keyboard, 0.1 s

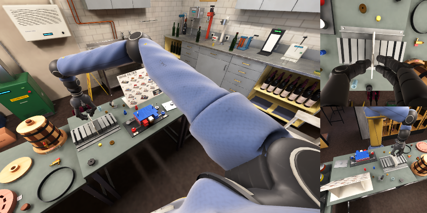R -511 609 574, -4 100 -3, -78 -5 -62, 12, tips 0 -18 176, 15 17 178, -15 16 178. Base. Camera 777, 0 67 74, 100 0 0

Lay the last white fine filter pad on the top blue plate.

> f4
